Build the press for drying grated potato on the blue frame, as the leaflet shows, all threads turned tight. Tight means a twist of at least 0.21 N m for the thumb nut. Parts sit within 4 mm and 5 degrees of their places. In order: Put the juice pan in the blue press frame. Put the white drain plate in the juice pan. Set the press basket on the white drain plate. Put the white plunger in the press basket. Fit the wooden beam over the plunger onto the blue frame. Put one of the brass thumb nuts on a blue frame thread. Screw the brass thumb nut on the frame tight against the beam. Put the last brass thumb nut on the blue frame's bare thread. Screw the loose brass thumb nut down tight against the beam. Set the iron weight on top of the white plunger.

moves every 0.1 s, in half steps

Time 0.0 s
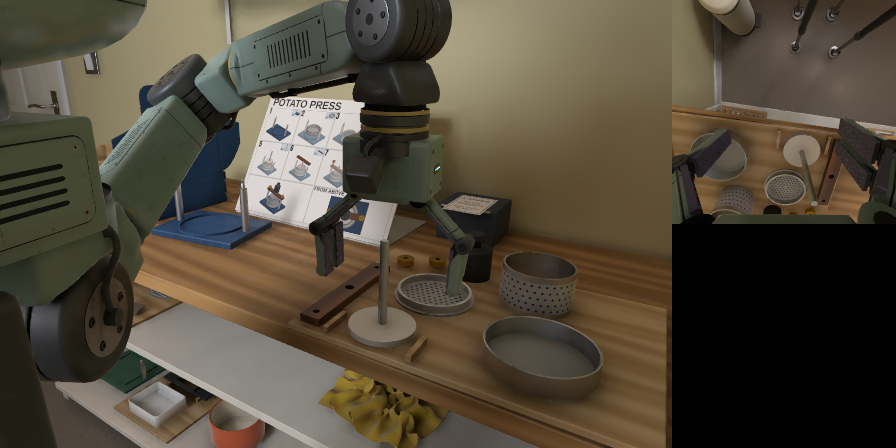C520 R515557360500600500410500543120e451517421

hold
B504503500
B514511500
B526521500
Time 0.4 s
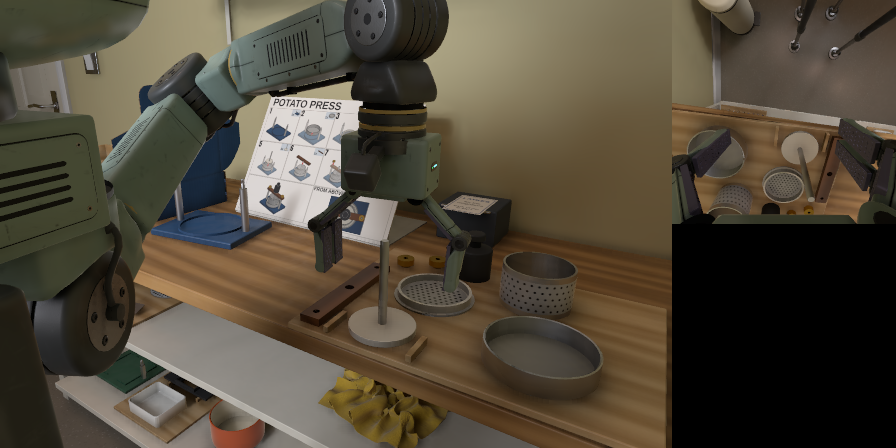C520 R514557363500600500410500543120e451517423

B534527500
B534527500
B525520500
B512510500
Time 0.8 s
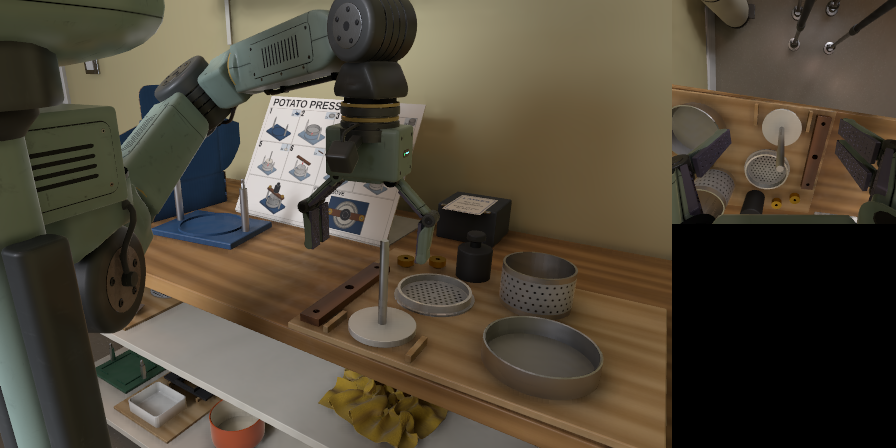C520 R510557380500600500410500543120e447517439

hold
hold
hold
hold
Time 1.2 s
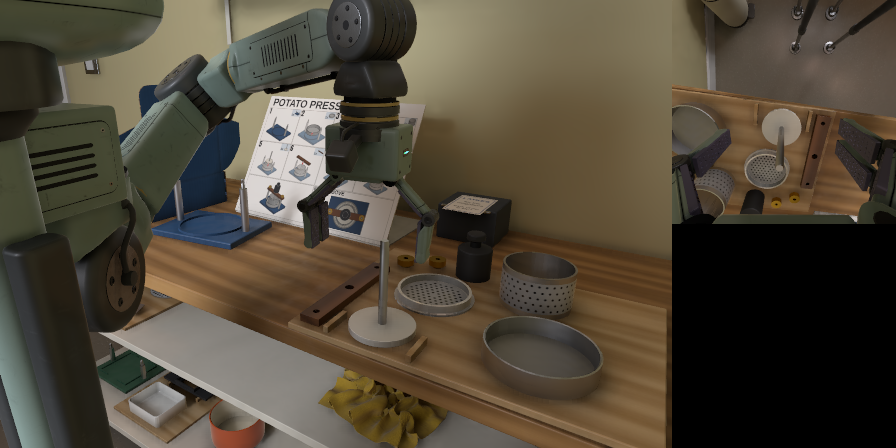C520 R510557379500600500410500543120e447517440

hold
hold
R512502491
R529506480500498500464
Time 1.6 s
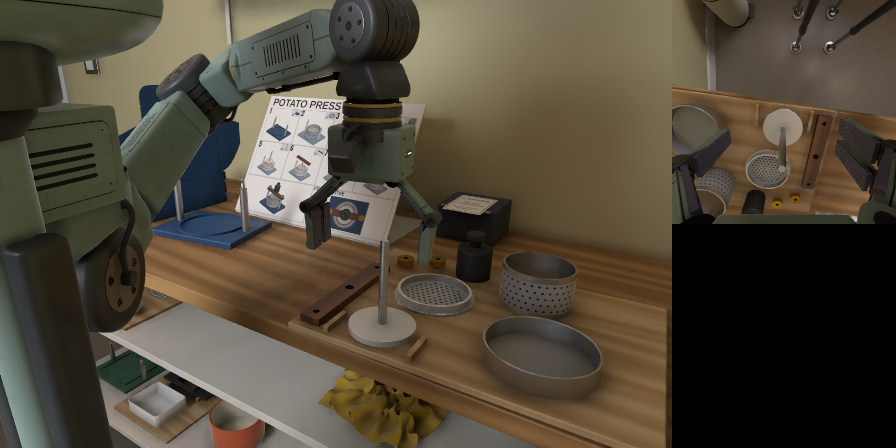C520 R512557378500600500410500543120e448516440

R554512467500494500500
R576516458500492500500e593510479
R590518459500492500500e605518475
R598522465500494498500e596512467
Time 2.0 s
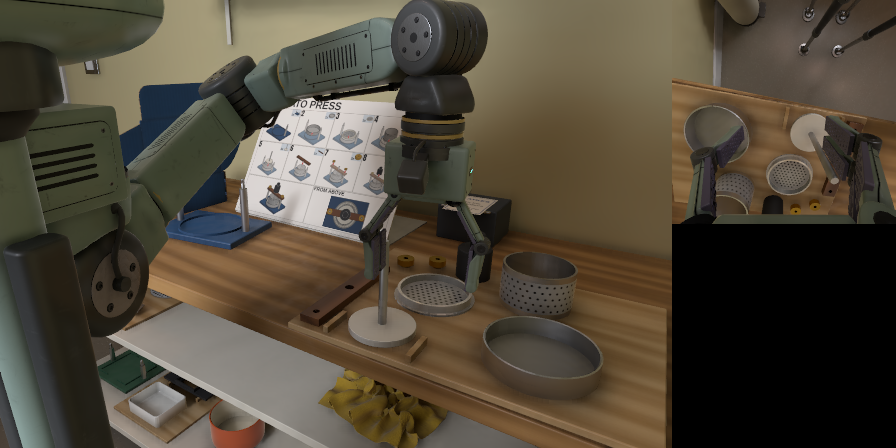C520 R528561370499600500408499538092e465517435

R603522475500492498500
R605524483500492498500
R606526495500492498500
R602532503500492498500
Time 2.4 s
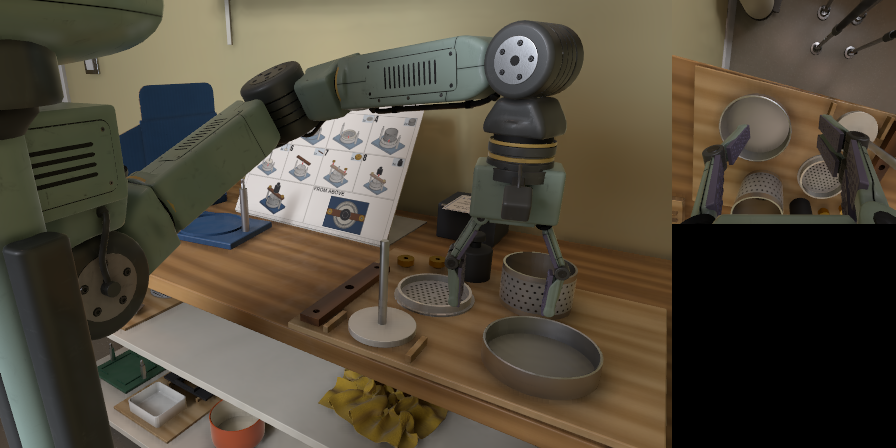C520 R549566367499600500406499533084e481519427

R587536510500494498500
R569540512500496498500
R541534510
R516526505
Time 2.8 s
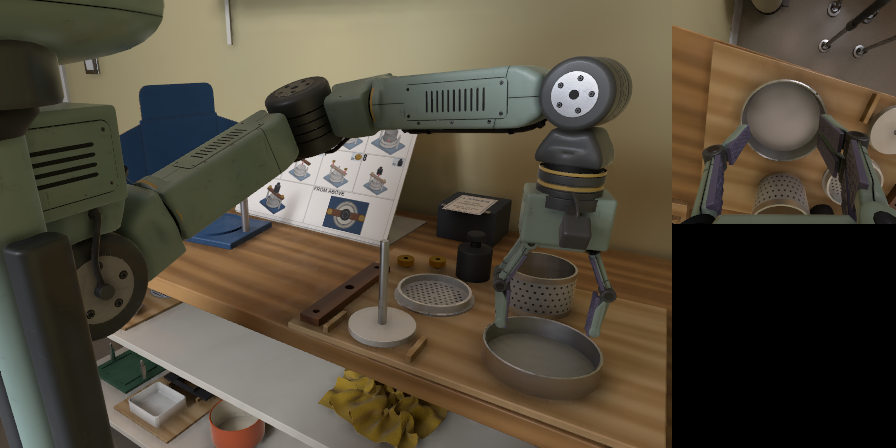C520 R561573369499600500405499531084e490523422

R504514502
hold
R498502500500498498500
hold
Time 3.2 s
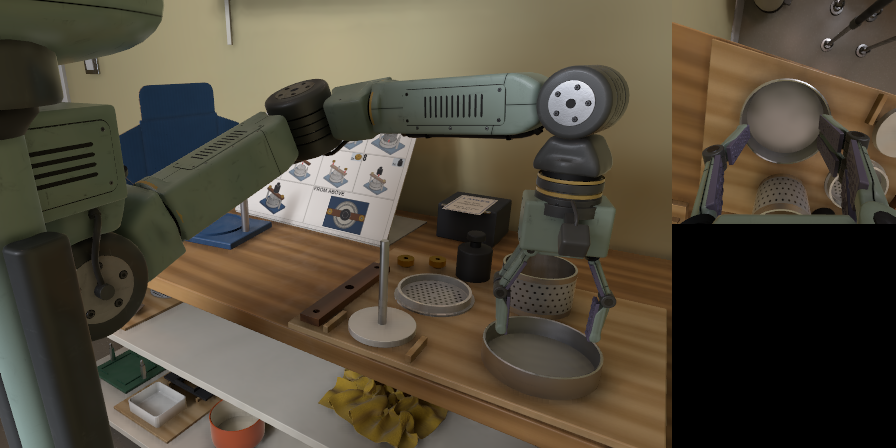C520 R561575369500600500405500530084e490524423

R500500500
hold
hold
R500512502
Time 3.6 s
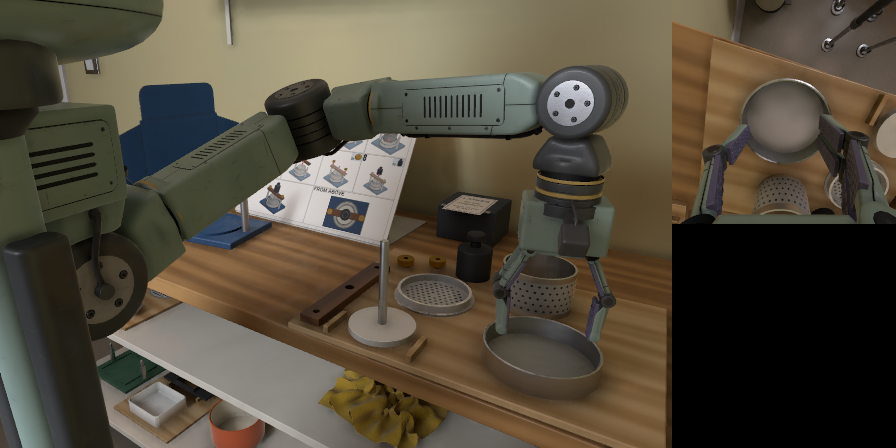C520 R561575369500600500405500530084e490524423

R502526504
R502540502
R500544500
R500534500
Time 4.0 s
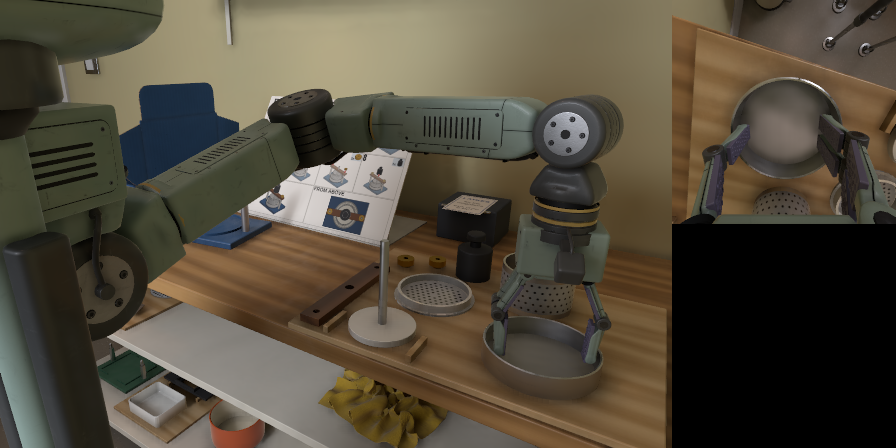C520 R561583369500600500405500530084e490527424

R500520502500500500521
hold
R500502500
hold
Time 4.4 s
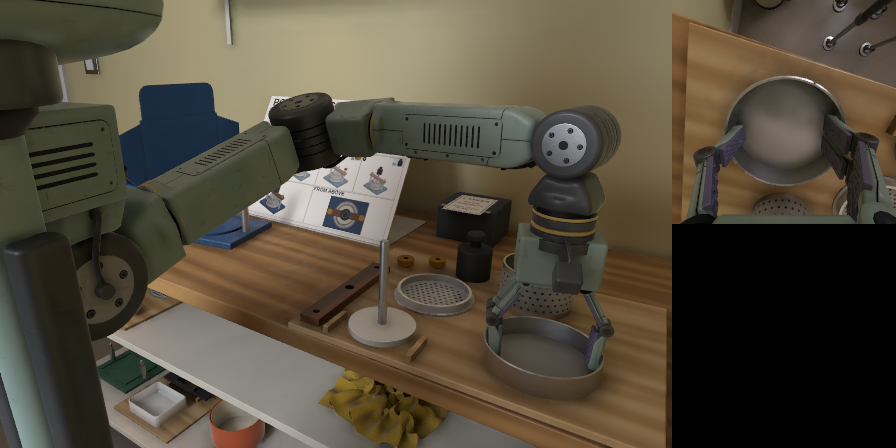C520 R562584369500600500405500530095e490528424

hold
hold
hold
hold
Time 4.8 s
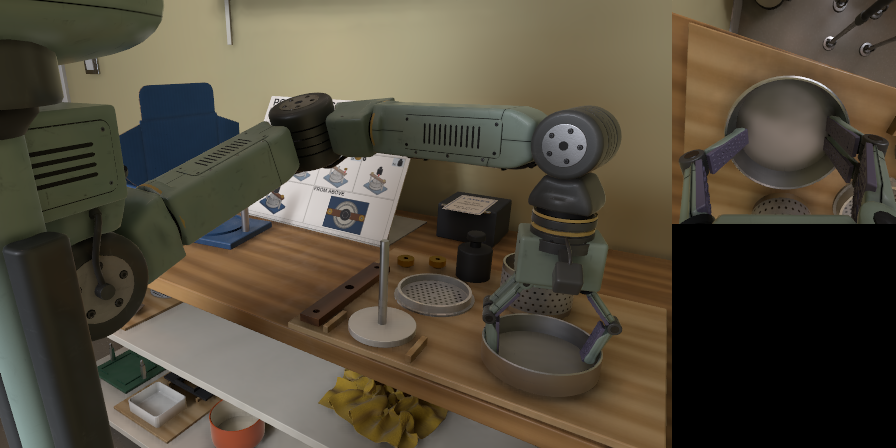C520 R562584369500600500405500530101e490529424

R500496500
R500486500
R500472500
R500454500
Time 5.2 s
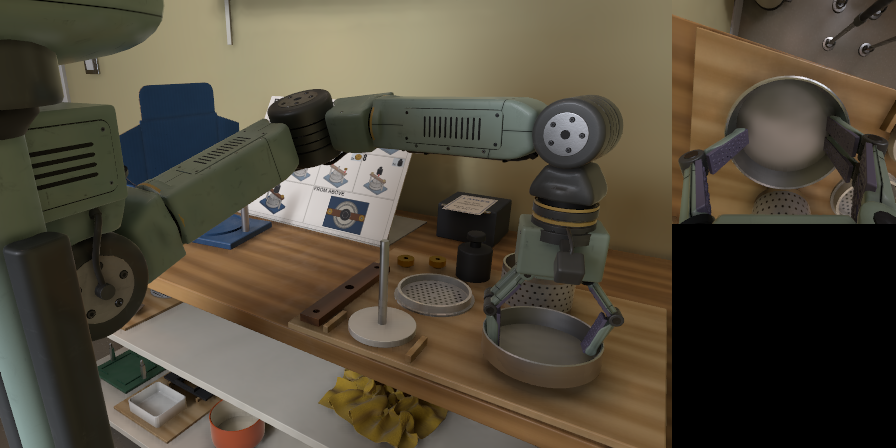C520 R562581369500600500405500530101e490527424

R500440500
R500446498
R500462498
R500482500
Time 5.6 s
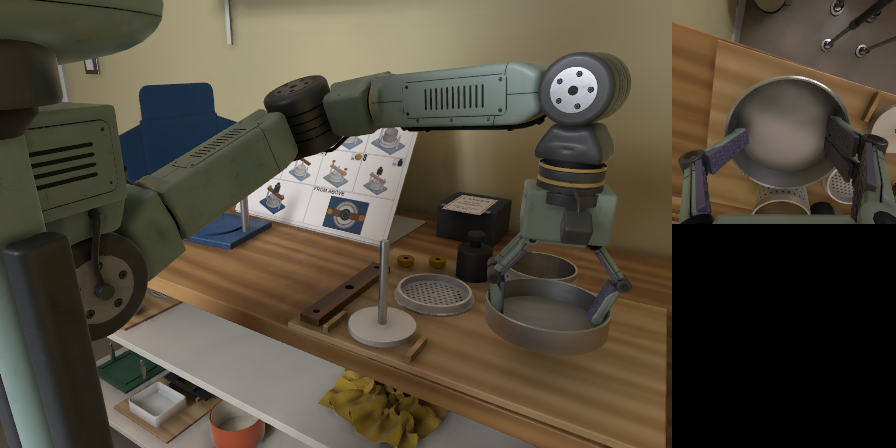C520 R562571369500600500405500530101e490523422

R500492500
hold
hold
R491496514
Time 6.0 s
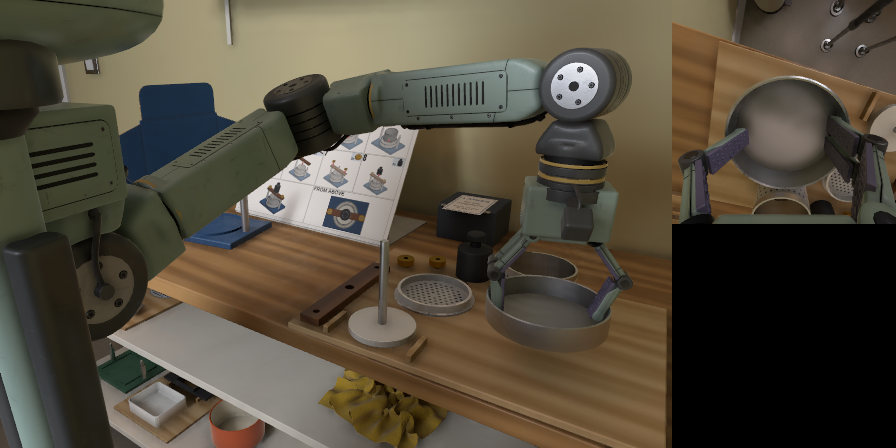C520 R561571369500600500405500530101e490522422

R480492531500498500500
R463486558500494500500
R448482577500492500500
R439480591500490500500
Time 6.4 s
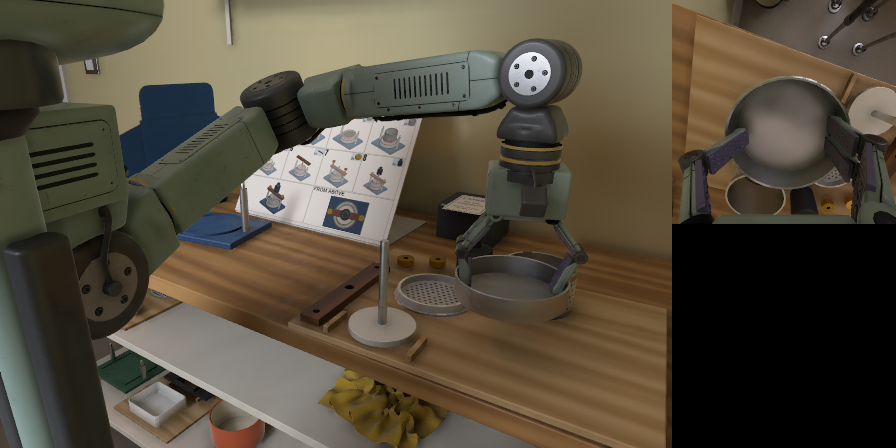C520 R553568382501600500403501526101e480522429

R435480593500490502500
R433480592500490502500
R432478590500490500500
R430478588500488502500
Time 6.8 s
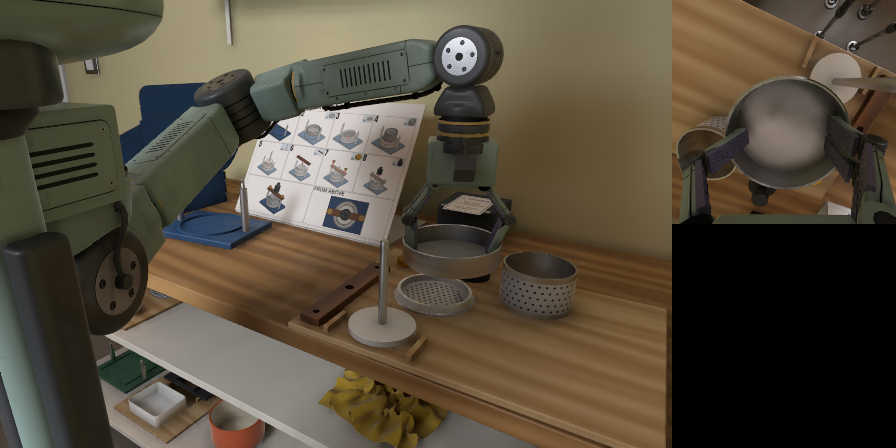C520 R539564401501600500402501519101e461521438

R430478588500490502500
R428478588500490502500
R426478586502490502500
R426480584502490502500
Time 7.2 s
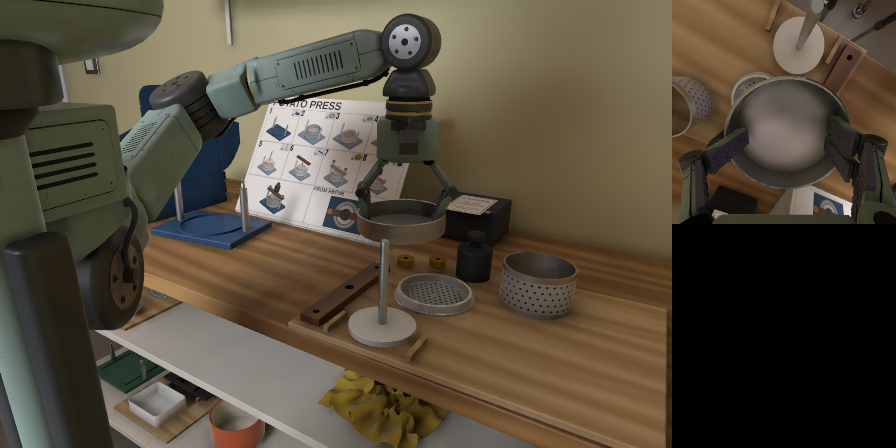C520 R524559419500600500401500511101e443522443

R424480584500490500500
R424480582500490500500
R422478580500490502500
R422478578500488502500e423498490
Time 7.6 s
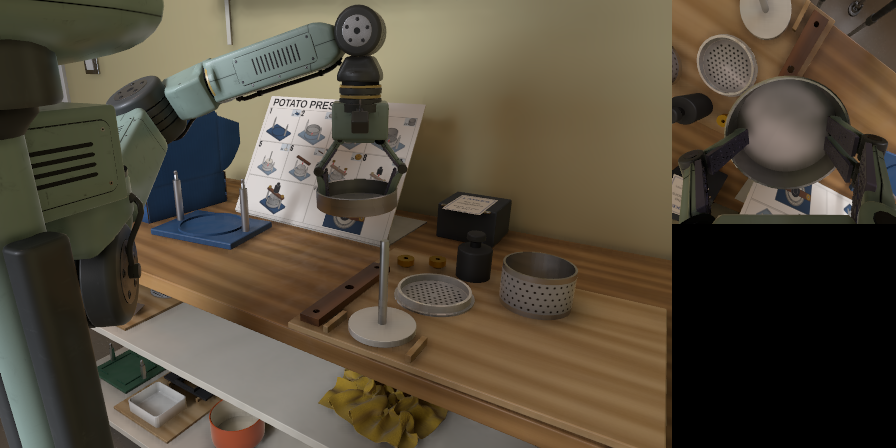C520 R508555436500600500400500504101e425524444

R420480578500488500500e417474474
R420482576502490502500e422474472
R416480576502490502500e431490478
R416480574500490500500e439504483
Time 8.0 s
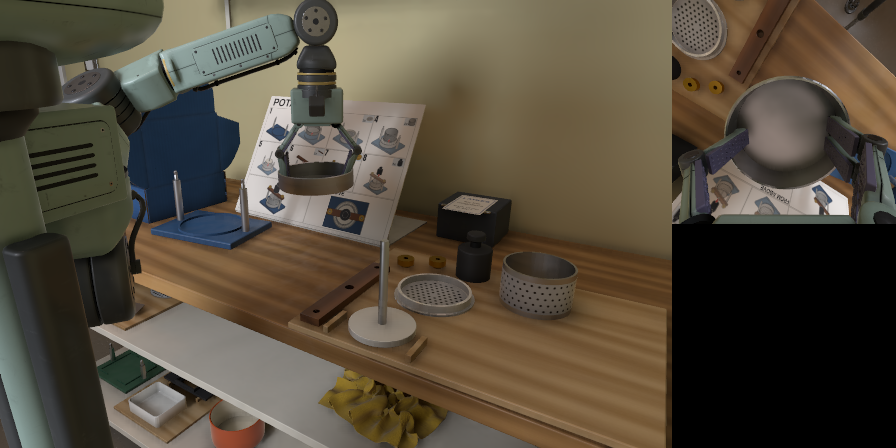C520 R491551452500600500400500496101e409521439

R414482573500490500500e443504481
R412482573500490502500e442482467
R412482571500490502500e450478467
R411484569502490500500e457490474
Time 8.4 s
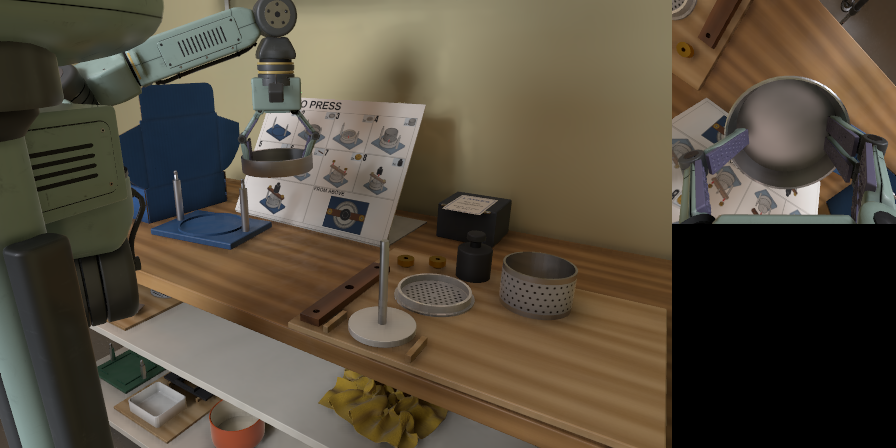C520 R473547468500600500401500489101e397519434

R411486567502490500500
R409488565500488502500
R409488565500488502500
R407492565502490500500
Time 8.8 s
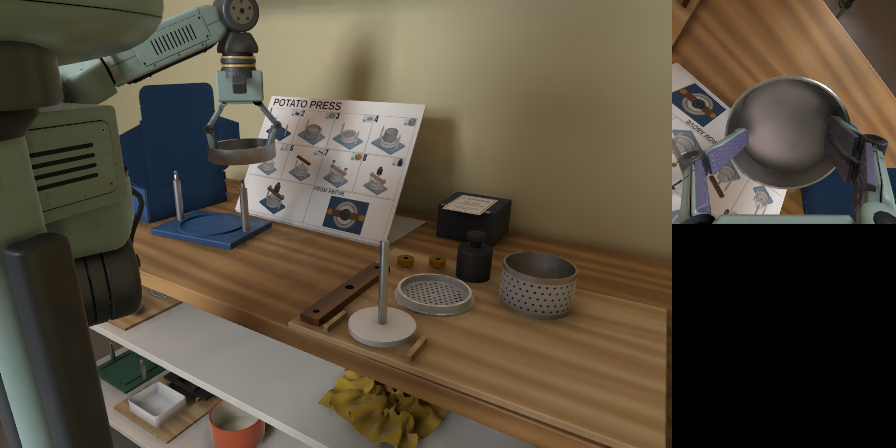C520 R454545481500600500402500482101e390521430

R405496563502490500500e475490479
R411502557500490502500e479480473
R422512548500492502500
R453540528502494502500
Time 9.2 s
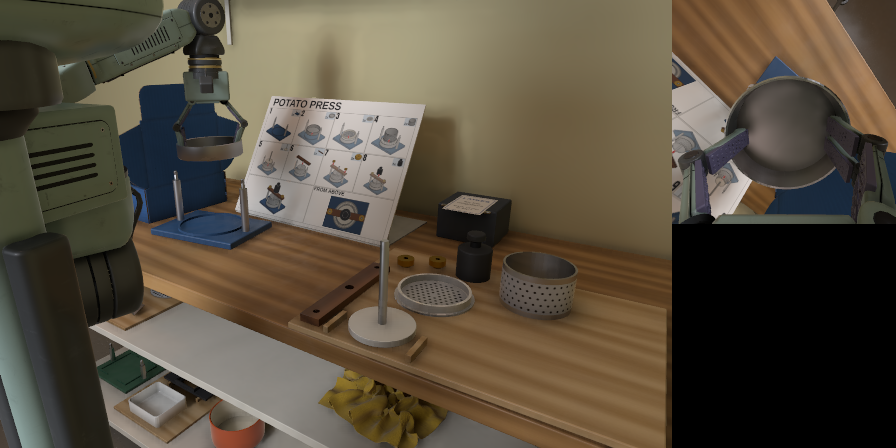C520 R436547492500600499403500476101e385519427

R479568515
R494592504
R498604502500500500500
R502600500
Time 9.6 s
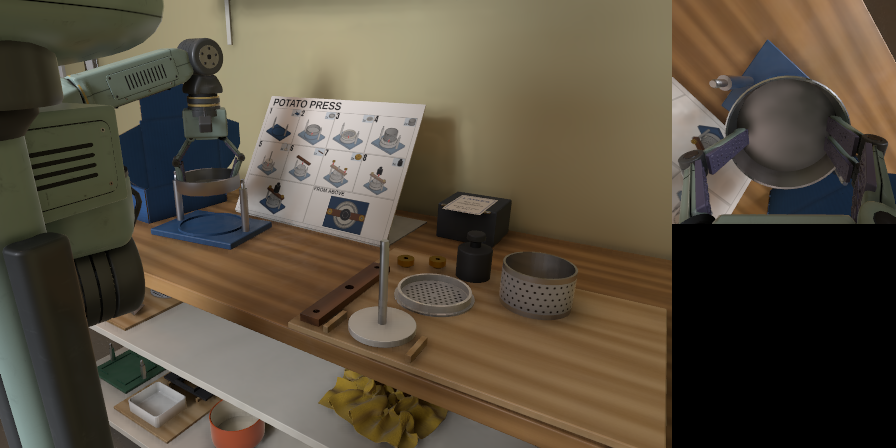C520 R435567494500600500403500475101e380528427

R502584500
R502560498
R500536498
R500514500
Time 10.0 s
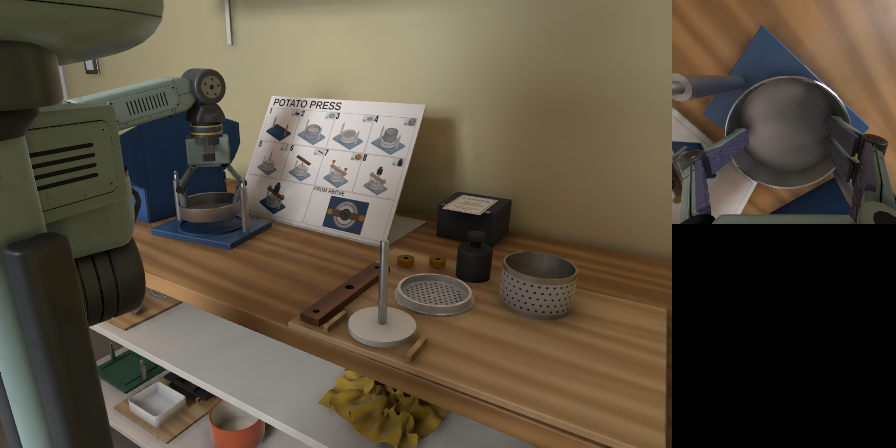C520 R435578493500600500403500475101e377535427

hold
hold
R500508498
R500520498
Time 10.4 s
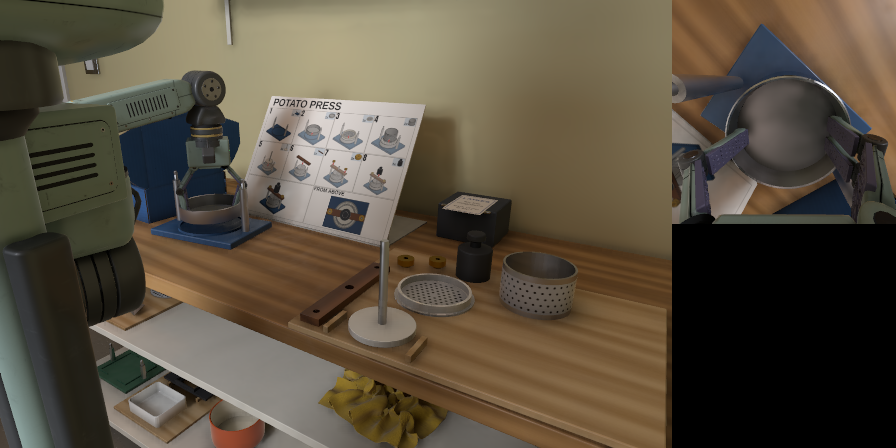C520 R435579493500600500403500475101e377535427

R500524498
R500520500
R498516500
R498512500
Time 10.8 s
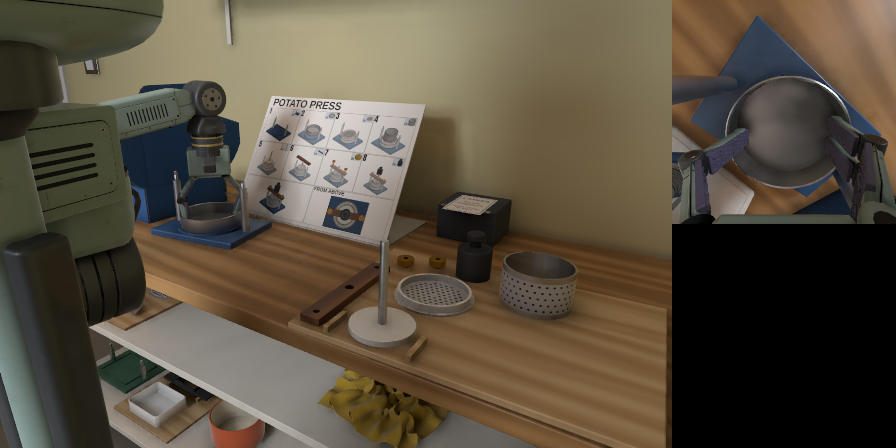C520 R435584493500600500403500475101e376538427

R498506500
hold
hold
R500500500500500500490
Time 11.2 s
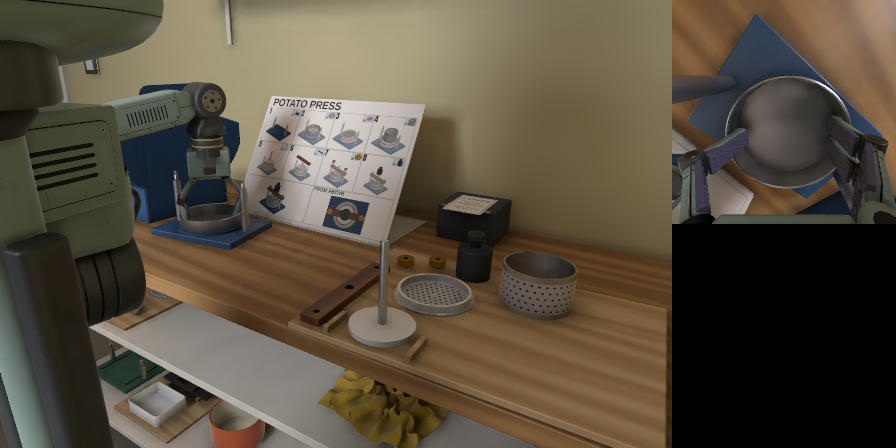C520 R435584493500600500403500475101e376538427

R500500500500500500490
R500500500500500500490
R500500500500500498483
hold
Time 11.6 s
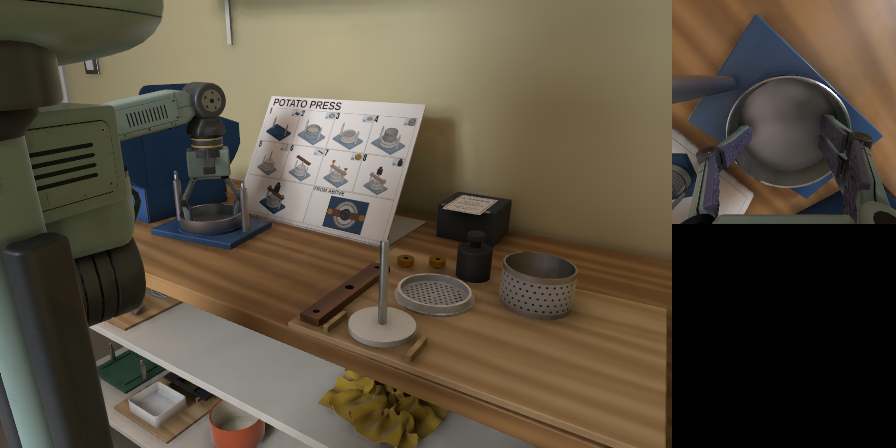C520 R435584493500600500403500475084e376538427

hold
R500492500
R500476500
R502450500
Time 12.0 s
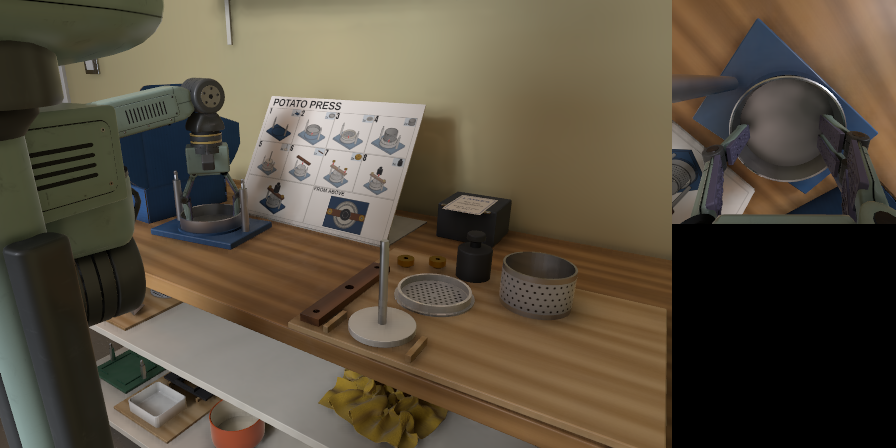C520 R435581493500600500403500475085e376537427

R502420498
R506402494
R515396487
R529400478500500502479
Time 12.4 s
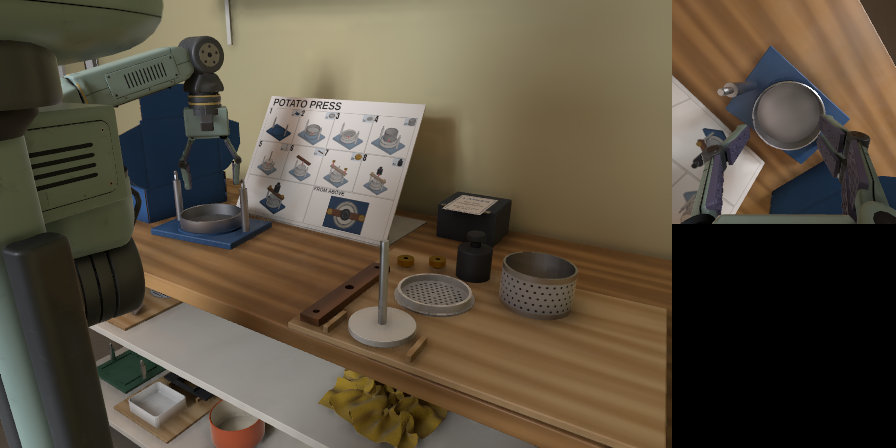C520 R437560491501600500403501475085e379528426

R544408468
R562426453500500500500
R575452442
R583478436
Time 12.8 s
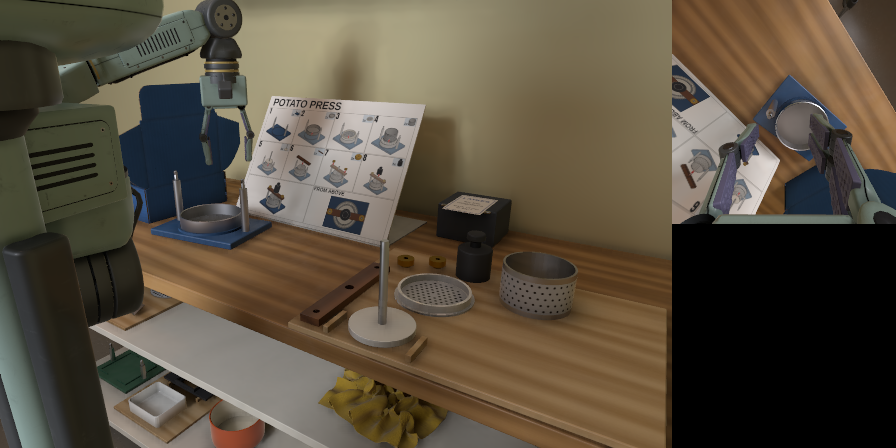C520 R450547481500600501403500474064e385519426

R589498433e524480505
R589512433
R587522431
R587524431
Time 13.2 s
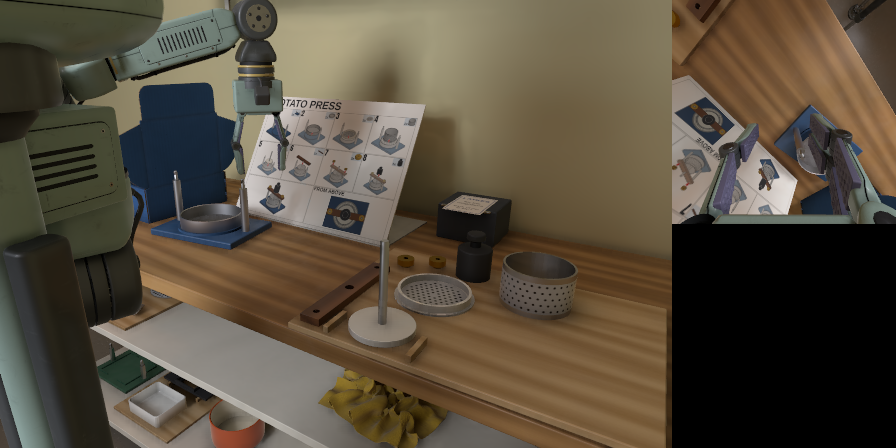C520 R468550467500600501403500474064e390516428

R587524433
R587524433
R585526436
R587526433e556512533
